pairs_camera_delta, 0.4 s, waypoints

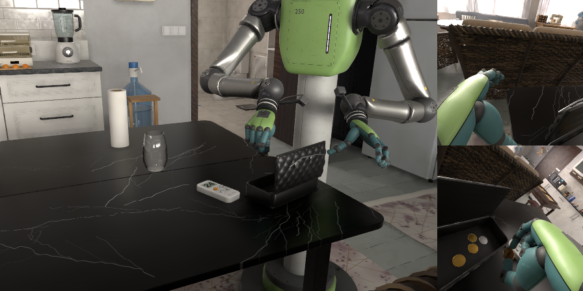R 126 30 1106, -9 99 9, -32 6 -94, 10, tips 18 29 107, 18 63 108, 6 45 64, -10 42 57, -21 41 52. L 370 37 1075, -53 81 -25, -59 -14 80, 96, tips 15 32 111, 21 -125 111, 4 -126 112, -12 -126 109, -30 -122 87. Camera 1223, 2 -95 -31

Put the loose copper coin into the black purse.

R: position x=+63 y=+53 z=-25 rotation rx=+6.9 ry=+0.1 rz=-2.4 grip=-10 thumb thumb_x=+0 thumb_y=+3 thumb_z=-2 index index_x=+0 index_y=-5 index_z=-2 middle middle_x=+0 middle_y=+0 middle_z=+0 ring ring_x=+0 ring_y=+0 ring_z=+0 little little_x=+0 little_y=+0 little_z=+0 | L: position x=+0 y=+1 z=+0 rotation rx=+0.0 ry=-0.3 rz=+0.4 grip=-1 thumb thumb_x=+0 thumb_y=+0 thumb_z=+0 index index_x=+0 index_y=+0 index_z=+0 middle middle_x=+0 middle_y=+0 middle_z=+1 ring ring_x=+0 ring_y=+0 ring_z=+0 little little_x=+0 little_y=+0 little_z=+0
